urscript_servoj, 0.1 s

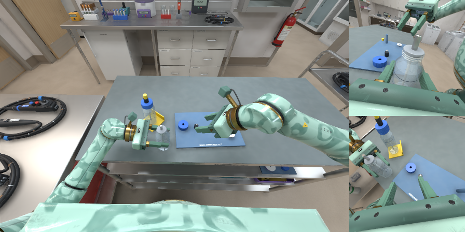R joints 48 52 -57 138 -150 80 0, 385 -101 146, 38 51 -77, 80 -61 -1, 58. L joints 8 20 -18 106 -111 85 -97, 362 40 79, 0 -98 -22, -100 0 0, 57. Torso joints 403. Camera 120 1 532, 61 1 -79, 2 -100 0
servoj([0.8407, 0.9057, -0.9968, 2.4040, -2.6230, 1.4033, 0.0030]) # right
rq_move(120) # right
servoj([0.1343, 0.3550, -0.3085, 1.8494, -1.9445, 1.4857, -1.6964]) # left
rq_move(122) # left
set_torso([0.403])

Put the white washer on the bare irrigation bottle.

servoj([0.7286, 1.0584, -0.9301, 2.3781, -2.5395, 1.2524, -0.0190]) # right
rq_move(115) # right
servoj([0.1349, 0.3543, -0.3097, 1.8454, -1.9455, 1.4851, -1.6979]) # left
rq_move(145) # left
